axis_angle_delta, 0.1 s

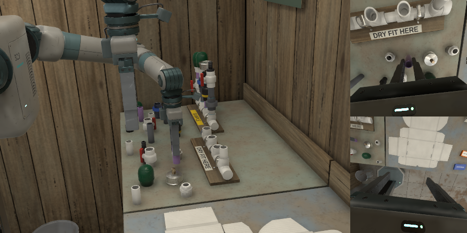R 417 -314 397, 0 0 -100, 0 -100 0, 128. L 542 151 74, 0 0 -100, 4 -100 0, 26. Base. Camera 440 -1114 682, 8 93 -36, 99 -11 -6

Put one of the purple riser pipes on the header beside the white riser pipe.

right position: 0.0 0.0 0.0; rotation: 0.75 0.66 0.04 0.1
left position: 5.9 -0.2 3.8; rotation: -0.16 0.98 -0.06 0.1; gripper: 0.0
base: 0.0 0.0 0.0
